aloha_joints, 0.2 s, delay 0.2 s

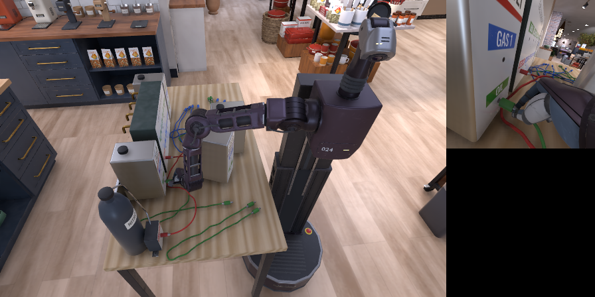R joints -24 85 -49 84 -127 67 24, 38 -623 912, -6 -52 -86, -97 -17 17, 0, tips 13 32 105, 14 46 106, 6 37 54, -8 33 49, -18 33 44. Torso joints 834. Base. Camera 715 -347 1830, -70 -4 -71, -6 100 0
[-0.413, 1.479, -0.861, 1.471, -2.208, 1.171, 0.424, 0.00, 0.013, 0.032, 0.105, 0.014, 0.046, 0.106, 0.006, 0.037, 0.054, -0.008, 0.033, 0.049, -0.018, 0.033, 0.044, 0.834, 0.000, 0.000, 0.000]

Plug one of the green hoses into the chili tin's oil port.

[-0.408, 1.475, -0.857, 1.430, -2.199, 1.158, 0.389, 0.00, 0.017, 0.063, 0.089, 0.020, 0.017, 0.088, 0.006, 0.038, 0.053, -0.008, 0.033, 0.049, -0.018, 0.034, 0.044, 0.834, 0.000, 0.000, 0.000]
